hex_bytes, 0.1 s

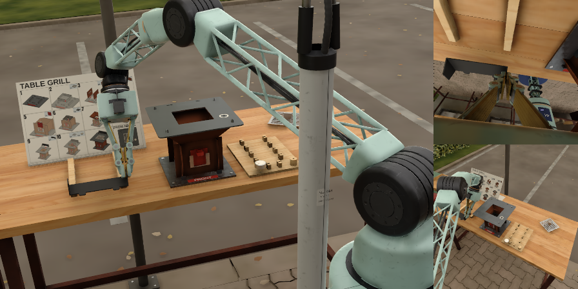R -320 774 1503, 11 83 -55, 96 5 27, 2. Camera 852, -2 42 91, 100 5 0

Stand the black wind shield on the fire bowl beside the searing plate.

7A880D73A84A89B7D1FFD
